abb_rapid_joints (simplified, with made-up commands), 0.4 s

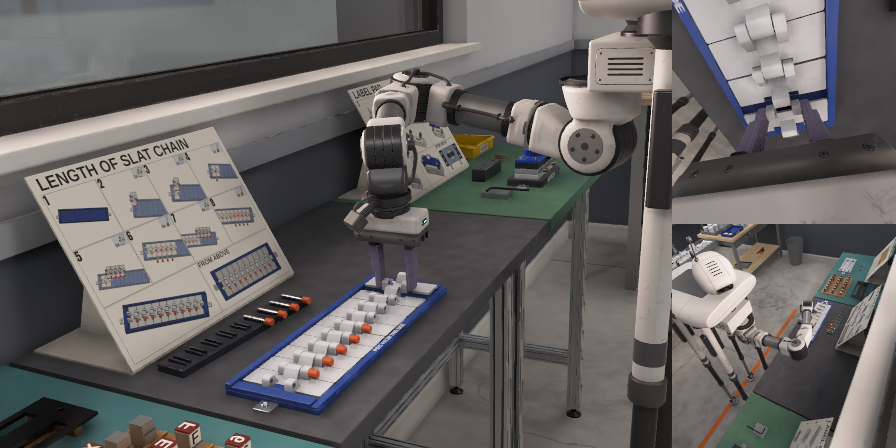R joints 10 101 -90 123 -79 90 22, 489 294 33, 0 -11 -99, 100 1 0, 43. Torso joints 617. Base. Camera -32 1382 477, 48 -83 -28, -87 -49 -5
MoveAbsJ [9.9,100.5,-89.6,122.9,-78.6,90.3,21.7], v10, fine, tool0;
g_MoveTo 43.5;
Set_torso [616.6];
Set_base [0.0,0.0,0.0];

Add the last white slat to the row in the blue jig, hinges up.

MoveAbsJ [8.2,100.5,-90.0,120.9,-78.7,90.4,21.3], v30, fine, tool0;
g_MoveTo 32.5;
Set_base [0.2,0.0,0.0];
